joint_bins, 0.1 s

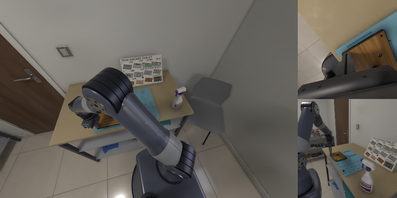R joints -50 46 78 0 56 -23, 383 388 45, 0 -1 -100, 96 -28 0, 3. Torso joints 428. Base. Camera 15 136 674, 61 -16 -77, -25 -97 0

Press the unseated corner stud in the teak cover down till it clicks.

129 125 132 128 128 127 51 128 128 128 128
